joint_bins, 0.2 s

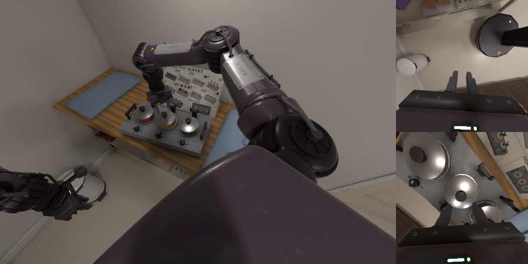R joints 98 33 -115 64 -74 15 134, 603 -281 204, 0 0 -100, -22 -98 0, 50. L joints 100 46 -115 110 -71 1 -113, 439 194 180, 0 0 -100, -100 -7 0, 20. Torso joints 885. Base. Head -45 55. Camera 109 -51 725, 40 -40 -82, -71 -71 0

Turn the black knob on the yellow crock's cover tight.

153 147 121 173 124 129 149 185 128 128 128 128 128 128 128 46 127 128 128 128 128 128
